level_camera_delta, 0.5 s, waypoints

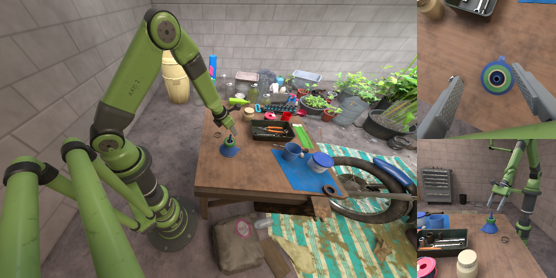R 116 501 534, 44 86 25, 50 0 -87, 77. Camera 666, 0 74 68, 100 0 0

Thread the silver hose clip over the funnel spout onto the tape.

R463488580492482513500
